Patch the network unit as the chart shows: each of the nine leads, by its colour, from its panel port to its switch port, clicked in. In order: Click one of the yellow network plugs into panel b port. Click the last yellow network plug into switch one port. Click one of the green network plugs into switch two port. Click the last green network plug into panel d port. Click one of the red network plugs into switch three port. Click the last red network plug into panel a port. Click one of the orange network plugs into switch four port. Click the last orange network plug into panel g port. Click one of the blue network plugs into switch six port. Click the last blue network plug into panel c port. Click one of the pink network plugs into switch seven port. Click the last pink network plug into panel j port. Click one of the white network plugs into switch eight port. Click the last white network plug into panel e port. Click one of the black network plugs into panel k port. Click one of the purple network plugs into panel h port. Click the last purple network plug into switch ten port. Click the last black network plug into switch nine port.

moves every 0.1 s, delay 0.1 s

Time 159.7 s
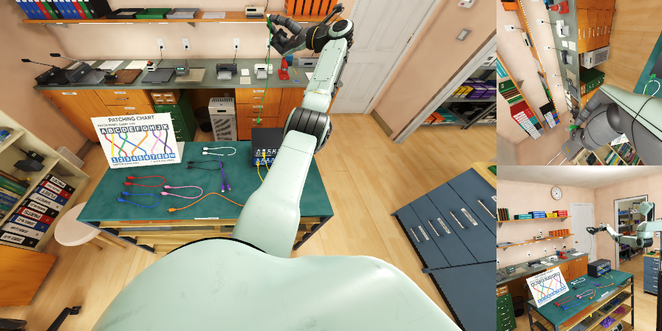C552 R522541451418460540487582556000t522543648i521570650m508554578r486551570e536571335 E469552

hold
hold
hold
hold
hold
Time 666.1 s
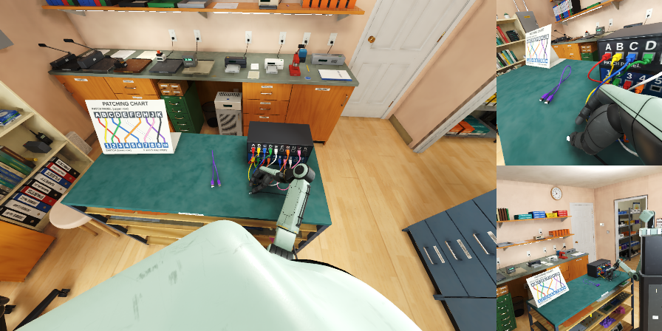C552 R506679357437570468466512593008t519537649i521576650m508553590r487548580e524661272 E559552

R504500493504508501500
R505500491504509501500
R505500490504510501500
R504500490504510501500
R504500492503509501500
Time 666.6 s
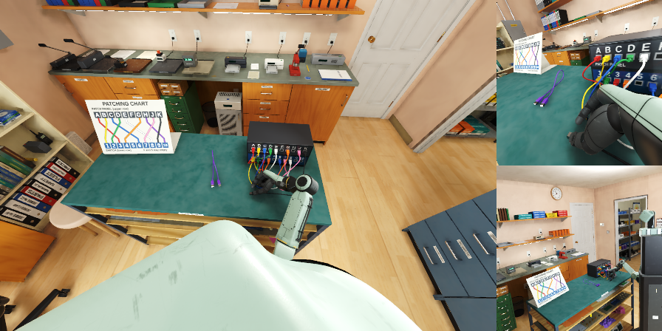C552 R508679354432571483481505598008t519537649i521576650m508553590r487548580e520664260 E559552

R503500494502506501500
R501501496502504501500
R501501498
hold
hold
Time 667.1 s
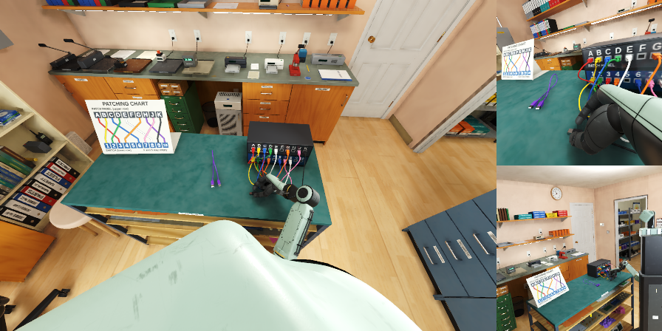C552 R509679351429571494491500600008t519537649i521576650m508553590r487548580e517666252 E559552

hold
R500500504495500499500t501501500
R500501508490500499500t501505499i500496499m500499498r500500498
R499501510489499499500t500501500i500499500m500499500r499500500
R499501509489499499500t500501500i500499500r499500500
